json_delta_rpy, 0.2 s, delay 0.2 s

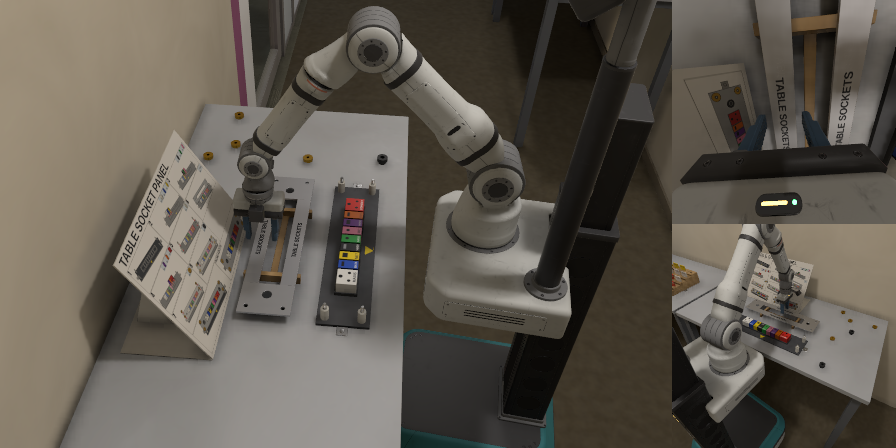R 565 73 37, 0 0 -100, -99 -11 0, 50. Base. Camera 179 1176 1145, 14 -72 -68, -98 -20 1

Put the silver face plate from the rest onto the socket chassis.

{"arm": {"grip": 0.10}}
